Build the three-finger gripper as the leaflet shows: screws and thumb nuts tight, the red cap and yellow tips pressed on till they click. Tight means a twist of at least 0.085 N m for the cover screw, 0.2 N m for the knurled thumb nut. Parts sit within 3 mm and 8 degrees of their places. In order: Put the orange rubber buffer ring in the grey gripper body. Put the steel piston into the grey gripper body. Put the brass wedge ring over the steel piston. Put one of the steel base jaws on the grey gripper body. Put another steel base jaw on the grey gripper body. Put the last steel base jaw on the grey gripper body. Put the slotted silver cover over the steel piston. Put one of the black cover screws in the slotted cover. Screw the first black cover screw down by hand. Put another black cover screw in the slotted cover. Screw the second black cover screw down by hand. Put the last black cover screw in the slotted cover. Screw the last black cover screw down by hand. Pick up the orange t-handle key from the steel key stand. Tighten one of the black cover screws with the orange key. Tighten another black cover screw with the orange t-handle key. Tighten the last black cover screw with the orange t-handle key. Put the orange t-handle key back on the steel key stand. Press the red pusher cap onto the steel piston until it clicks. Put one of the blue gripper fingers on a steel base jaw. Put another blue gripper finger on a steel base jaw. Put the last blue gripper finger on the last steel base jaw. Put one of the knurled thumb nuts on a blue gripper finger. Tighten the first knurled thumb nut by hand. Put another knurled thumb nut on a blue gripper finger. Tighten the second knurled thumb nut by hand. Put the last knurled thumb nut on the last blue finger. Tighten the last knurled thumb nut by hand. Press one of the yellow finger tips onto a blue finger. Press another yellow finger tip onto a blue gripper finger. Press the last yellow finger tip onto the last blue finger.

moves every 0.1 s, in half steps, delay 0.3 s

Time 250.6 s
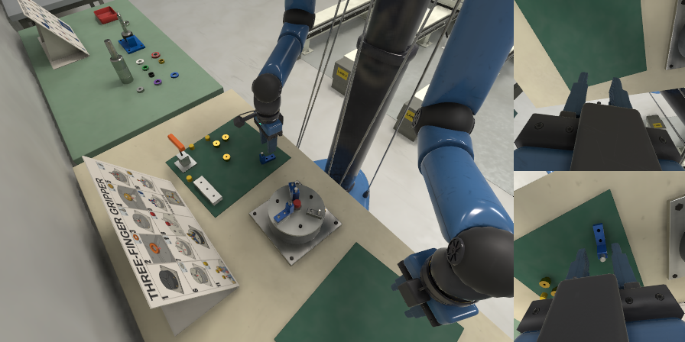C555 R504672400500600500547500411036e531605474 L564637276500600500474500596035e589598350

hold
hold
R503518499500502500500
R503536497
R503546499
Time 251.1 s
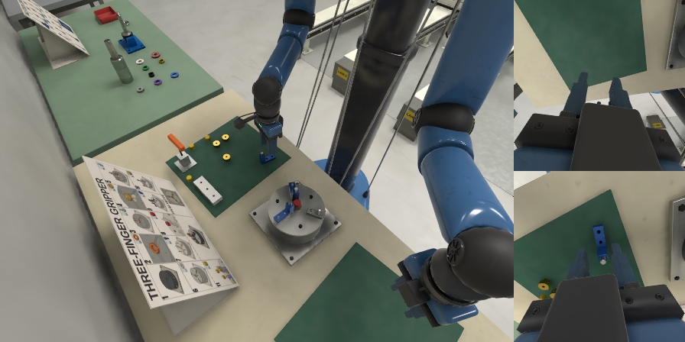C555 R504673400500600500547500411036e531605474 L564637276500600500474500596035e589598350

R500546500
R500540500
R500532500
R500520500
R500510500
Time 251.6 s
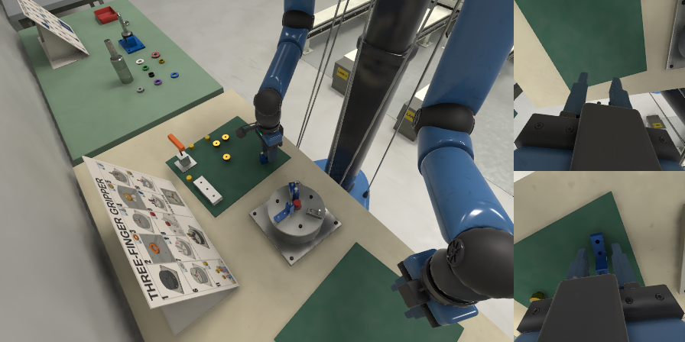C555 R504684399500600500546500411036e530606473 L564637276500600500474500596035e589598350

R500504500
R502502501
hold
R499502502
R499500502500500500476
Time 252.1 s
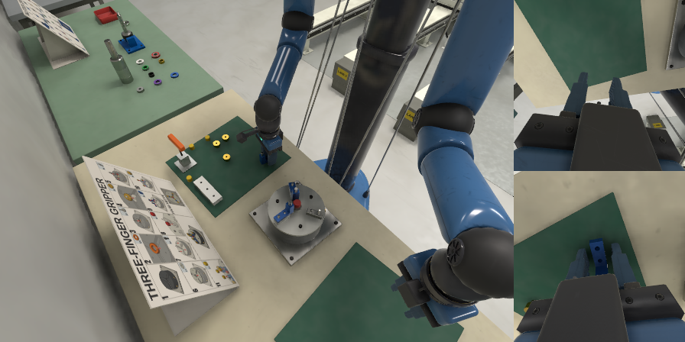C555 R504688399500600500546500411036e529606471 L564637276500600500474500596035e589598350

hold
hold
hold
hold
hold
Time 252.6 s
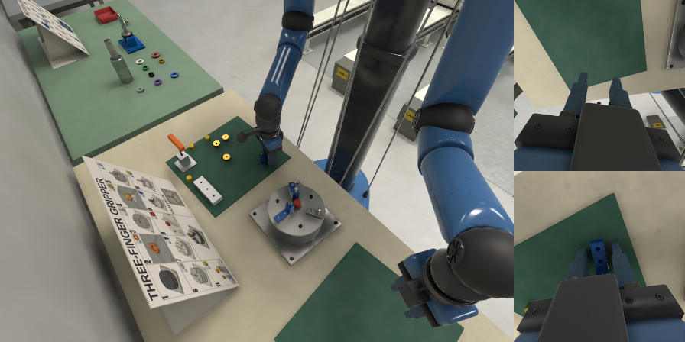C555 R504688399500600500546500411036e529606471 L564637276500600500474500596035e589598350

hold
R500500500
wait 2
R501478498500502500500
R503454492
R511436476500508500500
R522428457500518500500
